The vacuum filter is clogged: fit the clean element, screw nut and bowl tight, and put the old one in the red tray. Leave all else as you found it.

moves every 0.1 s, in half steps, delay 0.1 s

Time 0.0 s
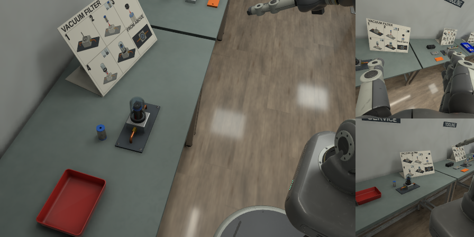C552 R574622470437540566563476574152t500408676i530590678m500590678r470590678e614547337

hold
Ri500503499r500503499
Ri500513494r500513494
Ri500520490r500520490
Ri500528483r500528483
Ri500521485r500521485
Ri500511491r500511491
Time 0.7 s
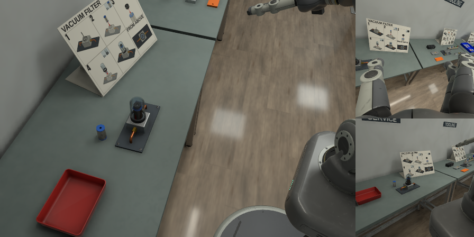C552 R574622470437540566563476574152t500407676i530616665m500590678r470616665e614547337

Ri500505496r500505496
Ri500503497r500503497
Rt500501500i500507494m500499500r500507494
R487508495497498496500t500509500m500491500
R467522486494496490500t500512500m500488500
R445536476491494483500t500511499m500489499
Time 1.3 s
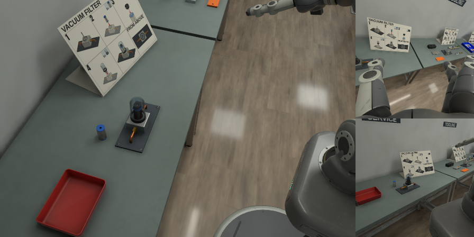C552 R572624469437542565562476575148t500413677i530623658m500584679r470623658e614547337

R428546469488490480500t500509499m500490499
R420550467487490479500t500507500m500489500
R418552466487490479500t500507500m500488500
R416552465486488476500t500507500m500488500
R418552466486488476500t500507500m500488500
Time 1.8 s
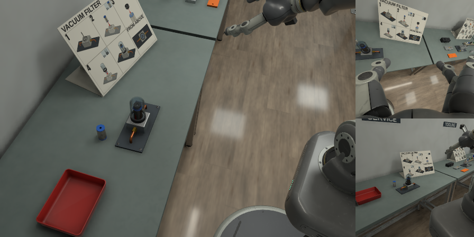C552 R552637460441561554550475583116t500426676i530625657m500566678r470625657e613547339

R420552467488490477500t500508500m500488500
R420552467487490479500t500508499m500488500
R423548469487490479500t500509499m500488500
R432542474487492482500t500509500m500495500
R438538475489492483500t500509500m500495500
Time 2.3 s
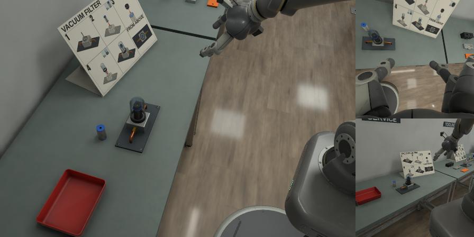C552 R530652451451578540536476590087t500437676i530625657m500548678r470625657e609547350

R439540473491492483500t500510500
R438542472489492483500t500510500
R433544472489492483500t500510500
R425548470488490480500t500505500i500499501m500490499r500499501
R420552467487490479500t500501500i500499500m500499500r500499500
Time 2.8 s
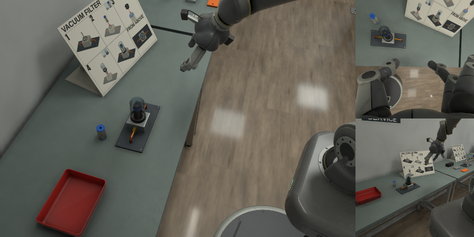C552 R513664443462588528525481595071t500450676i530625657m500545678r470625657e602549366

R416554467488490477500t500502500m500502500
R416554467488490477500i500501498r500501499
R416554465488488477500i500503497r500503497
R418554466487488479500i500503497r500503497e415558558
R418556466487490479500r500505496e411568553
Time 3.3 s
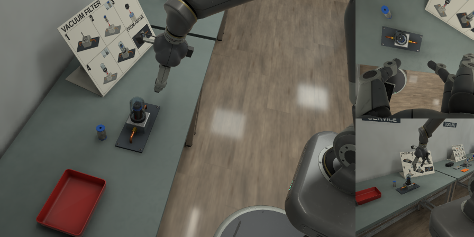C552 R490679433481597513511489599069t500452676i530620661m500544678r470621661e581559384

R423558469487490479500i500503497r500503497
R435558473489490483500i500506495
R453552481492492486500r500505496
R475540491494494490500i500505496r500503497
R490526497497496494500i500503497
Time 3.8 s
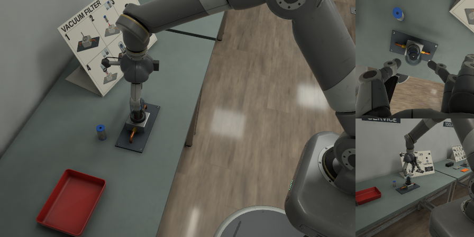C552 R473694426498600501502499600068t500453676i530623659m500544678r470621660e559578395

R497514498r500505496
Rr500503497
hold
Rr500505496
Rr500503497
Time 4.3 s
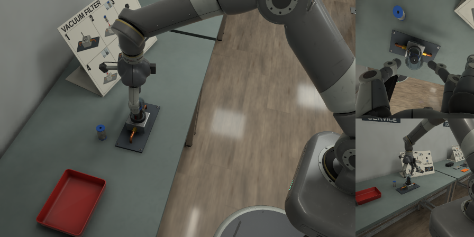C552 R473697426500600500500500600068t500453676i530625657m500544678r470619662e555582396

hold
R500504500t500505500m500495500r500504496
R500514500
R500524500t500505500m500495500
R500526500t500505500m500495500
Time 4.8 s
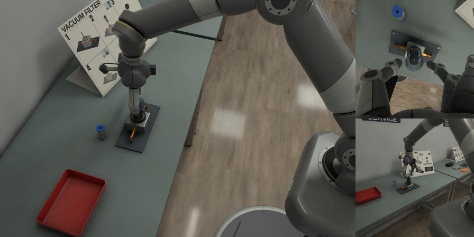C552 R472699426500600500500500600061t500456676i530625657m500541678r470620661e555583396

R500524500t500505500m500495500
R500520500t500505500m500495500
R500512500t500505500m500495500
Rt500505500m500495500
R500500500t500501500m500495500
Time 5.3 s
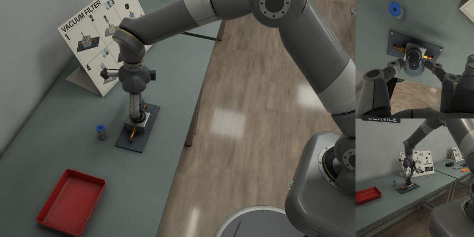C552 R472704426500600500500500600048t500462676i530625657m500534678r470620661e553585397

Rt500503499m500497499
Rt500516496i500495504m500478493r500502498
Rt500528491i500493506m500461484r500498501
R500500500500488500500t500534487i500493506m500453477r500495504
R500500500500448500500i500492506r500494504
R500498500500412500500t500534487i500492506m500452477r500496503
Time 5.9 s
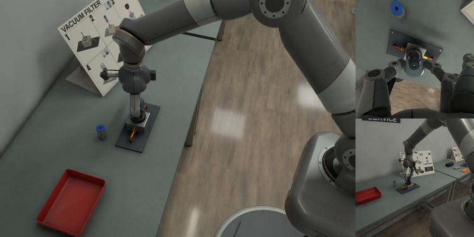C552 R472704426500600500492500600043t500465675i530618663m500531677r470613667e553585397

R499498502500400500500i500492506r500498502e514512528
R499498502498398499500i500492505
R499498502498398499500i500492505r500499500
R497498501500398500500i500492505r500498501
R499498502500400500500i500492505r500496502
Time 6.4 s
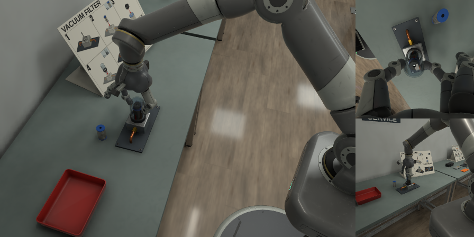C552 R472704425500600500414500551043t500465675i530606671m500531677r470608670e556588403

R497498501500400500500i500494503r500494503e511512525
R497498501500398500500
R497498501500398500500r500494503
R497498501500400500500i500497501r500494503
R497498501500400500500
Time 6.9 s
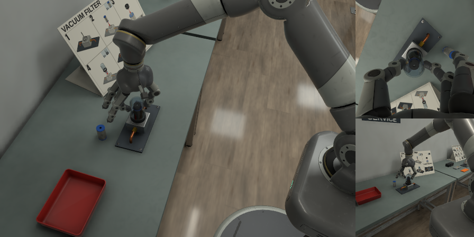C552 R473704425500600500409500458043t500465675i530598675m500531677r470600674e559590409

R497498501500398500500e508516518
R497498501500398500500i500498501r500497501
R497498501500400500500
R497498501502400501500
R497498501502402501500
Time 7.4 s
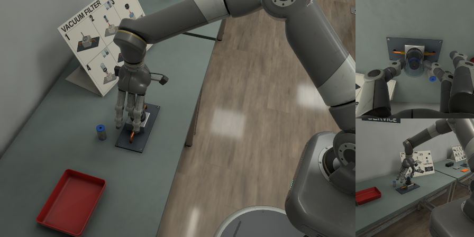C552 R473704425500600500483500401043t500465675i530595676m500531677r470595676e562593414

R497498501500402500500e506514515
R496498500500404500500
R498498499500412500500
R497498498502444501500
hold
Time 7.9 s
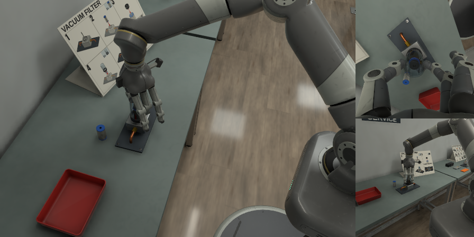C552 R473703425500600500564500423043t500465675i530594677m500531677r470595676e564596417

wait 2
Rt500517495m500474491
Rt500499500m500499500
R497498498500506500500t500498500m500501500
R497500498500518500500t500497500m500502500
R497500498500550500500t500497500m500502500e498500499
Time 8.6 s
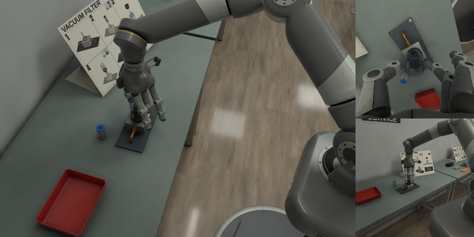C552 R473703425500600500566500425047t500463675i530594677m500533678r470595676e564596417

R498500499500582500500
R500500500500596500500t500499500
R501500498500598500500i500509496m500502500r500509496
R500500500500598500500i500517491r500519490
R500498500500598500500i500517490r500519489e493490487
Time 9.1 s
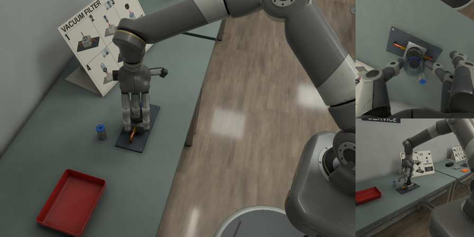C552 R472703425500600500499500400051t500461675i530596676m500536678r470597676e562594415

R500500500500598500500i500513491r500513491
R500500500500598500500i500508494
R500498500500598500500e492490486
R499498502500600500500
R499500502500602500500
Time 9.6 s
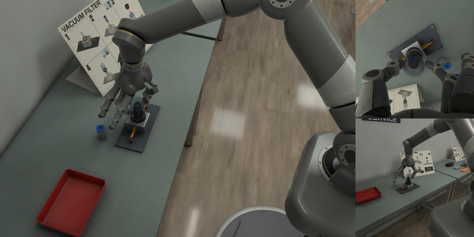C552 R472703425500600500418500442053t500461675i530616664m500537678r470616664e560591410

R500500500500602500500
R500500500500602500500t500499500e493492484
R500500500500602500500
R502500501500602500500
R500498500500602500500
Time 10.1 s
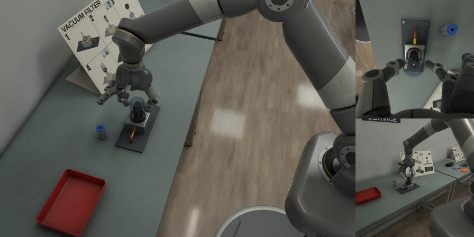C552 R472704426500600500407500536054t500460675i530616663m500537678r470617663e557589405

R500500500500602500500
R501500503500602500500i500502499r500501499e491492483
R502500501500602500500i500505496m500501500r500505497
R503498499500602500500i500505496r500506496
R503500499502602501500i500505496r500505496
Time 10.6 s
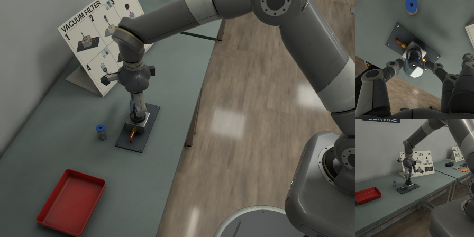C552 R472703426501600500479501598054t500460675i530619662m500537678r470618662e554586399

R500500500502602501500r500503498
R500500500500602500500i500502498r500503498e491494479
R500498500500602500500r500503497
R503500499500602500500i500501499
R502500497500600500500i500504496
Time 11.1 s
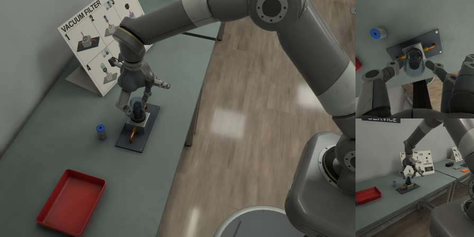C552 R473703426500600500570500572054t500460675i530622659m500538678r470625657e551584393

R501500498500602500500r500503497
R500500500500602500500e487496474
R500500500501600498500
R500500500501600498500
R498500499502576501500
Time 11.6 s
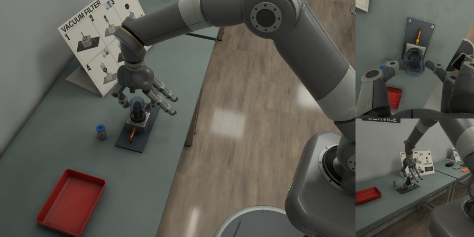C552 R473703426500600499598500482055t500460675i530622659m500538678r470622659e547583385

R500500500502532501500
R502498501500506500500
hold
Ri500503498r500502498
Rt500504500m500496500
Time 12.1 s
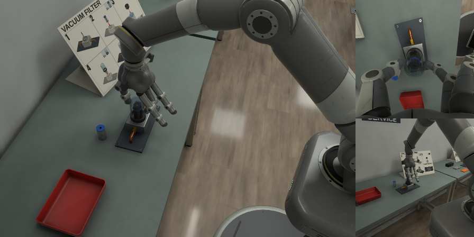C552 R473703425500600500586500450055t500460675i530622659m500538678r470622659e545583381

hold
Rt500504500m500496500r500503497
Rt500504500m500496500
Rt500500501m500499500
Rt500512497i500496503m500480494r500501499
Rt500525492i500493506m500463486r500498502
Rt500533487i500492506m500453477r500494504
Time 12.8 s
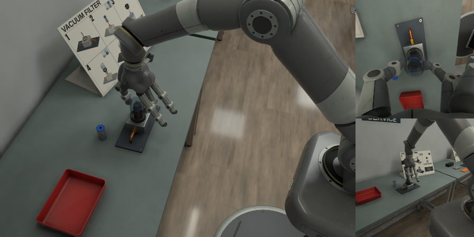C552 R473703425500600500587500450046t500464676i530624658m500533678r470621661e545583382

R500500500500472500500i500492506m500454478r500493506e507500513
R500498500500430500500t500533488i500492506m500453478r500492506
R501498503500404500500i500492505r500492505
R501498503500396500500i500492505r500493505
R501498503500396500500i500492505m500452478r500495503e518502533
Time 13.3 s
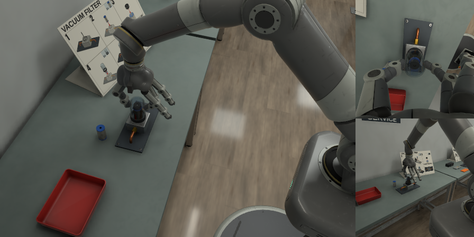C552 R473703425500600500600500493043t500466675i530611667m500532677r470610669e547583385

R501498503500396500500i500492505r500495503
R501498503499396502500i500492504r500498501
R501498503499398502500i500492504r500497501
R499498502500398500500i500493503r500497501
R499498502500396500500r500496502e516508529
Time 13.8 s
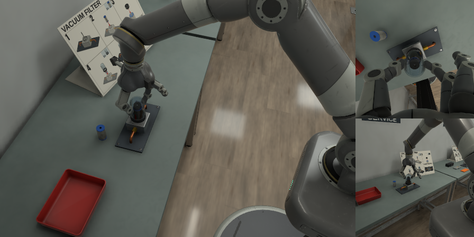C552 R473703426500600500560500580043t500466675i530599674m500532677r470604672e551584393

R499498502500396500500r500495502
R498498503499398502500
R498498503499398502500r500496502
R499498502500396500500
R499498502500396500500m500453478r500497501e512514527
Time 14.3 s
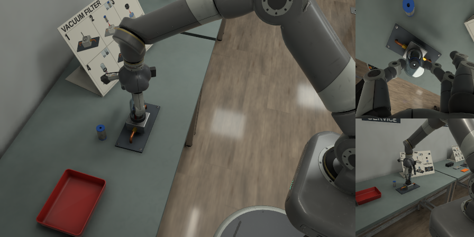C552 R473703426500600500466500594043t500465675i530595676m500531677r470597675e555586400

R497498501500398500500
R497498501500398500500
R497498501500396500500
R497498501500396500500
R497498501500396500500e510514524
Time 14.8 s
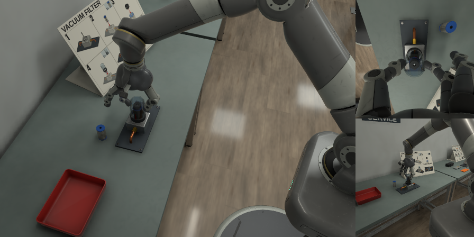C552 R473703425500600500403500523043t500465675i530595676m500531677r470594676e558588406

R497498501500398500500
R497498501500400500500
R498498499500402500500
R498498499500402500500
R498498499500402500500e508514518
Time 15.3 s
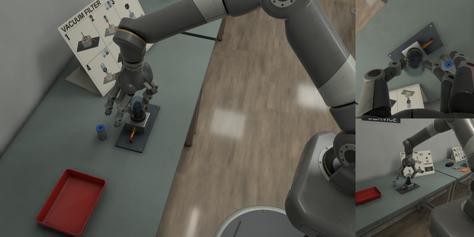C552 R473703425500600500426500432043t500465675i530595676m500531677r470594676e561591411

R498498499500402500500
R500498500500400500500
R500498500500400500500
R500498500500402500500
R500498500500402500500e507516516
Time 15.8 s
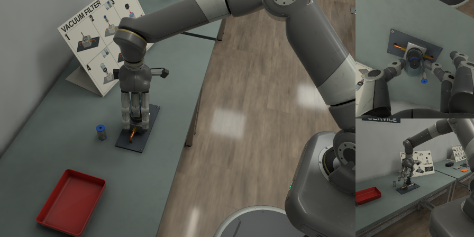C552 R473703425500600500513500401043t500466675i530595676m500532677r470594676e563594415

R500500500500412500500e513526526
R500498500502448501500
R500498500502484501500
Re503504504
hold
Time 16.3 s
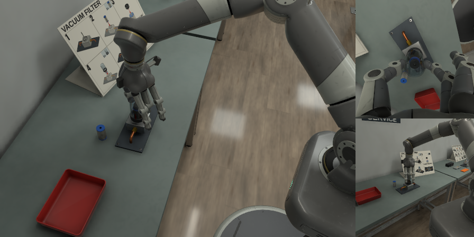C552 R473703425500600500567500426043t500466675i530595676m500532677r470594676e565598419

R500500500500500500500
hold
hold
Rt500523493m500465487
R500498500500502500500t500507499m500489498
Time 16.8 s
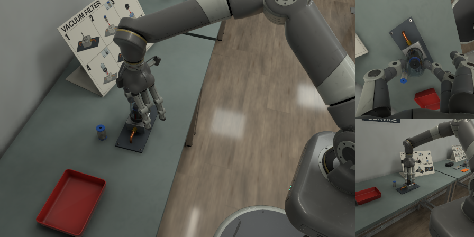C552 R473703425500600500567500426043t500466675i530595676m500532677r470594676e565599420

R500498500500506500500t500499500m500501500
R500500500500516500500t500498500m500502500
R499502497500552500500t500497500m500502500e485470469
R499502497500590500500m500502500e470446440
R499498497502604501500t500498500i500502499m500502500r500502499e463442427
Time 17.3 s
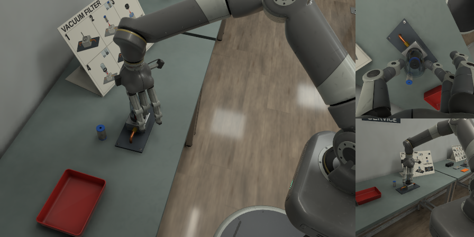C552 R473703425500600500543500410050t500462676i530595676m500535678r470594676e564596417

R500496500502602501500e469458437
R501496503500602500500
R499498502500602500500
R499500502500602500500i500511494r500512494
R498500499500602500500i500515492m500501500r500520489
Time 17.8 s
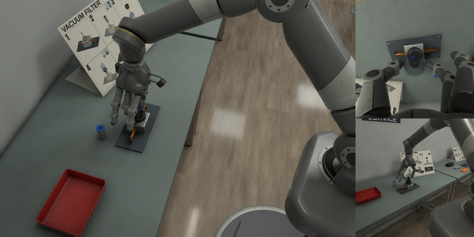C552 R472703425500600500448500415053t500461676i530597675m500537678r470596675e557587403

R500500500500602500500i500520488r500520488
R502500501500606500500t500499500r500516489
R500500500500608500500i500510493r500509493
R500500500500606500500i500507495r500505495
R499500502500606500500i500505496r500503497
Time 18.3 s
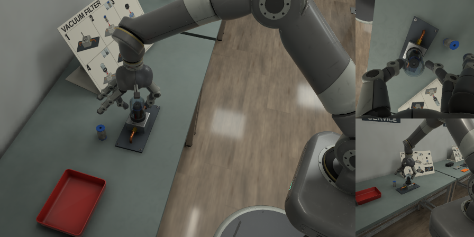C552 R472703425500600500400500499054t500460676i530620661m500537678r470621660e553584396

R501500503500606500500
R502500501500606500500i500501499
R502500501500608500500i500503497
R500500500500608500500
R500500500500606500500r500501500e489496478
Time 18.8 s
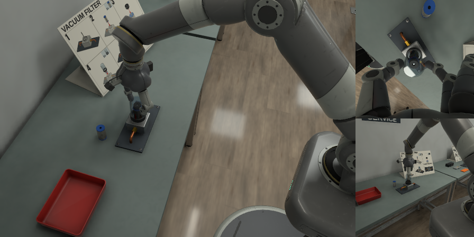C552 R472703426500600500448500586054t500460676i530622660m500537678r470624658e548583388

R503500499500606500500i500504496
R503500499500606500500
R501500498500606500500
R501500498500606500500
R503500499501606498500
